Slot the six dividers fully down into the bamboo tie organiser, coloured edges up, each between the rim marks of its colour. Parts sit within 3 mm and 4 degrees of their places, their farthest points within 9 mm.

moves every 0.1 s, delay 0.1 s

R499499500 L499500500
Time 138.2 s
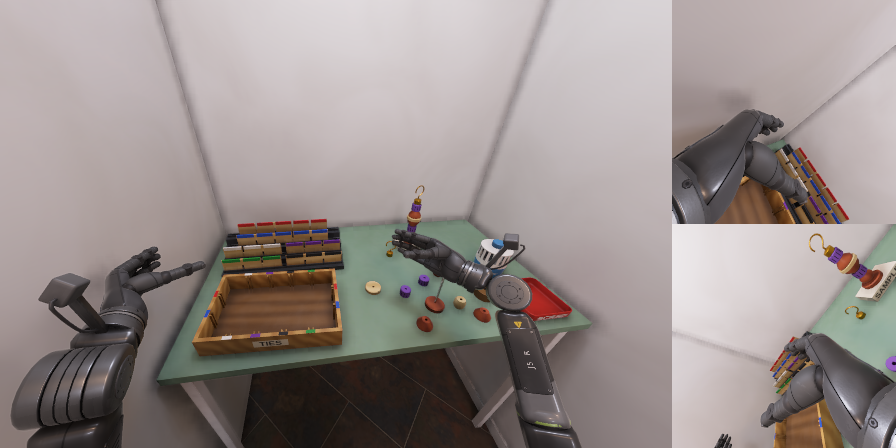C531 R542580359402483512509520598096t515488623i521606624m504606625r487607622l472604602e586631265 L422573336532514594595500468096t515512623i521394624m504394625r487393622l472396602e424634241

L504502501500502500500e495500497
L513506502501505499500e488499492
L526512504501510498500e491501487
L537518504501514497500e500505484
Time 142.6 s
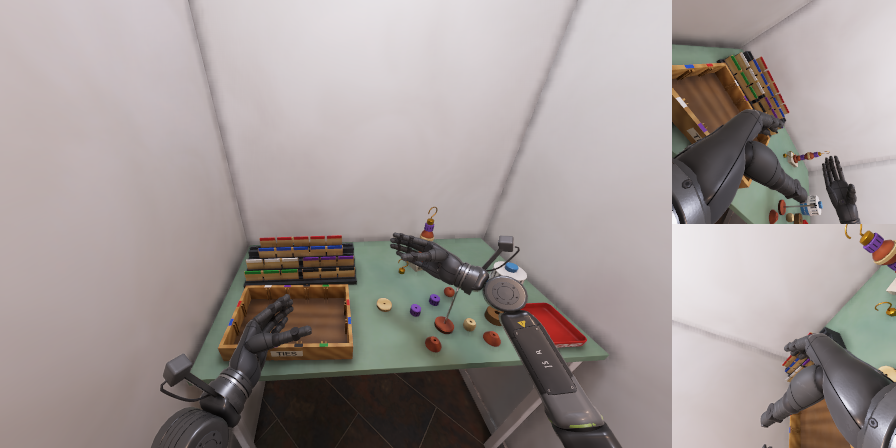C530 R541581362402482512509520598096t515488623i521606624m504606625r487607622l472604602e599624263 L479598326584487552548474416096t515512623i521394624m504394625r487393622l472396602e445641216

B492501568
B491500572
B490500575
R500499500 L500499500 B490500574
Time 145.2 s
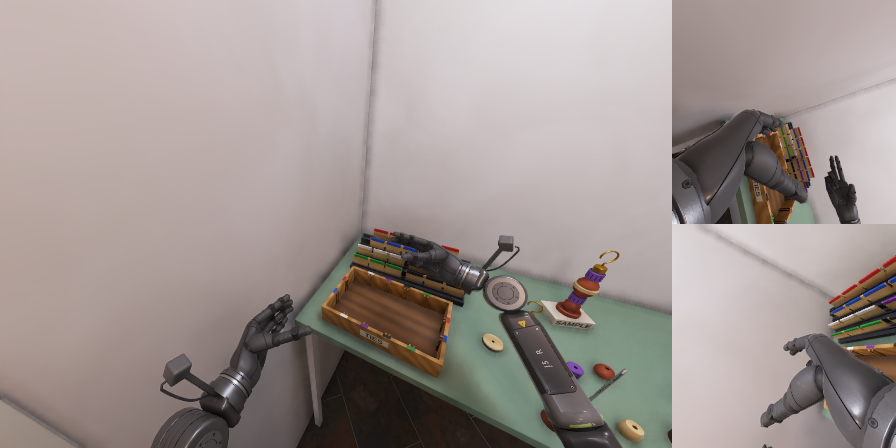C530 R541581362402482512509520598096t515488623i523606624m506606625r490540571l479538565e599624264 L479598326584487552548474416096t515512623i521394624m504394625r487393622l472396602e446641215

R500501502496500505500t500507501i501490501m500493500
R502503504491501512500t500511501i500486501m500488500
R502505505488501516500t500514501i500488500m500488500
R502505505488500517500t500513500i500489500m500488500
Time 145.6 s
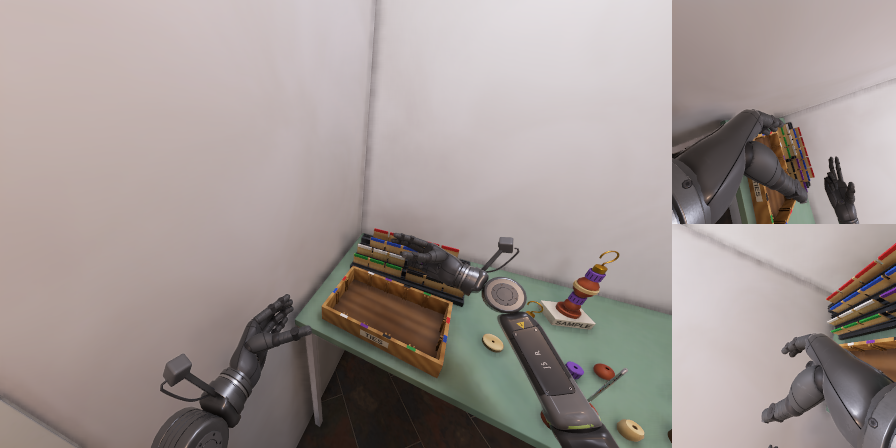C530 R541582362404475514507526596088t515494624i524595626m506599625r490540567l478539560e597625264 L479598326584487552548474416096t515512623i521394624m504394625r487393622l472396602e446641215

R503506506486500520500t500512500i500489500m500488500
R504507507483500524500t500513500i500489500m500488500
R504507507481500527500t500513500i500488500m500488500
R504507507480499528500t500511500i500488500m500488500
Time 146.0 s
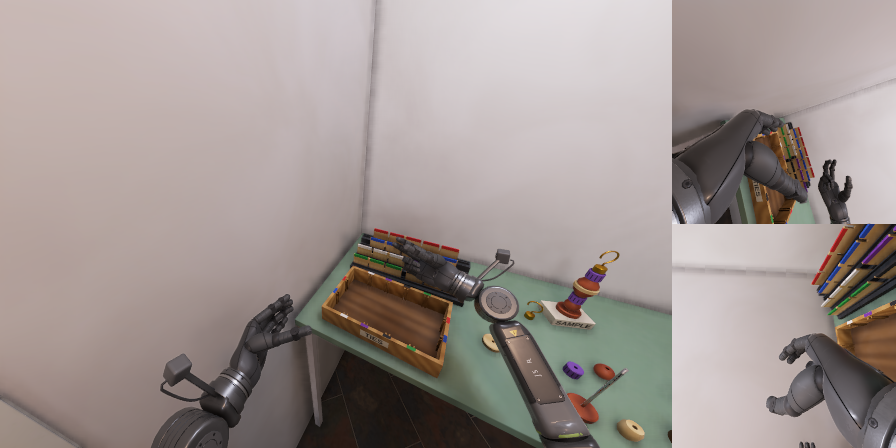C530 R544583365416451522496546589057t515510624i524581626m506584625r490540567l478539560e593628261 L479598326584487552548474416096t515512623i521394624m504394625r487393622l472396602e446641215

R505508507480499529500t500510500i500488500m500488500
R505507508480499529500t500509500i500494500m500488500
R504506507480498529500t500509500i500495500m500495500
R504506507481497528500t500503500m500496500
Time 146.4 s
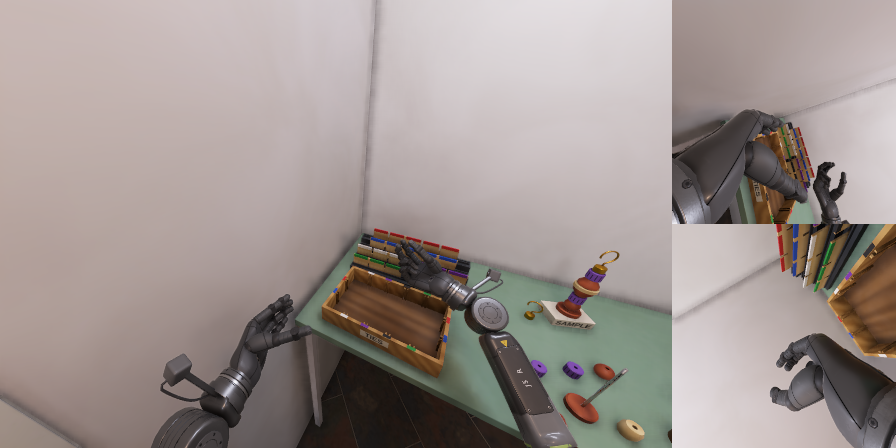C530 R547586369442429539471563572030t515523624i524567626m506569626r490540567l478539560e588631258 L479598327584487552548474416096t515512623i521394624m504394625r487393622l472396602e446641215

R505506507481497528500i500499500m500499500
R505505507481498529500t500504499i500497499m500496499r500501499l501500499
R504505507481498529500t500501500i500499500m500499500l501500500
R505505507482497529500t500503499i500498499m500498499r500500499
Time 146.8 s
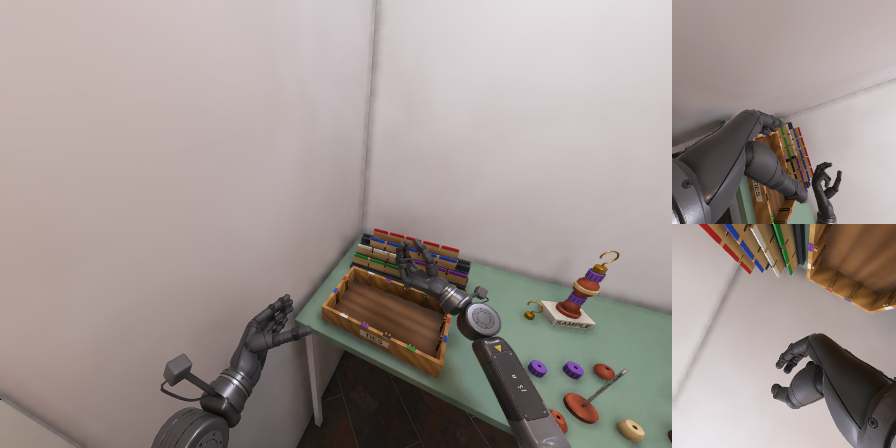C530 R551588372472423558441561553022t515528624i524564625m506565625r490540567l478539559e588632257 L479598327584487552548474416096t515512623i521394624m504394625r487393622l472396602e446641215

R505504507482497530500t500500501i500501500m500501500
R506503507482497530500
R506503507482497529500
R507504507482498530500
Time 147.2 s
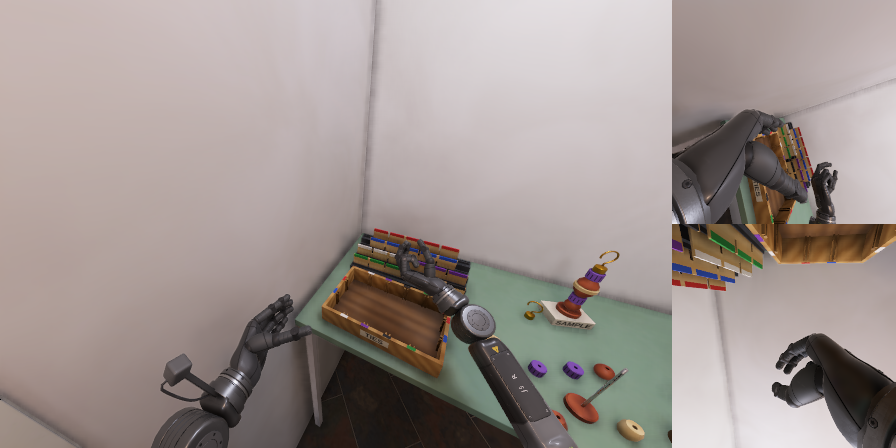C530 R555591376501435576416541536020t515529625i524564625m506564625r490540566l479539559e592629257 L479598327584487552548474416096t515512623i521394624m504394625r487393622l472396602e446641215

R507504507482498530500t500500499
R507503507482498530500
R507502508483499530500
R508503508483500530500
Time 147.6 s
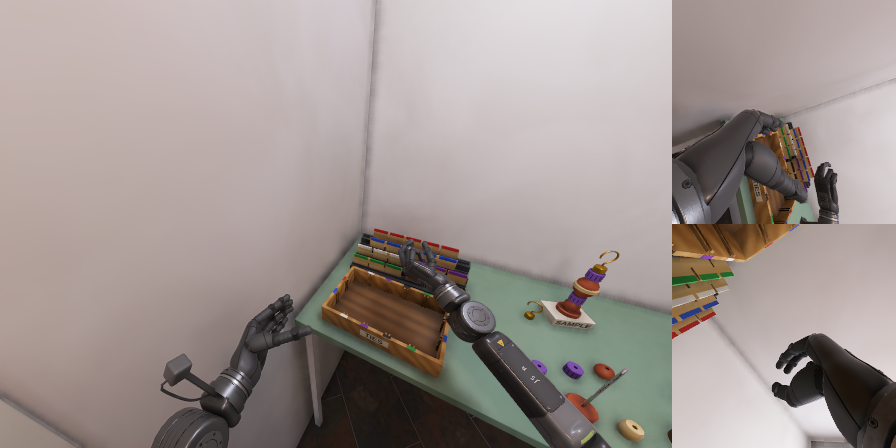C530 R559594379522462590404508527020t515529624i524564625m506565625r490540566l479539559e603621260 L479598327584487552548474416096t515512623i521394624m504394625r487393622l472396602e446641215

R509503508484501531500
R509503508484501531500
R510503509484502531500
R510502510485503530500
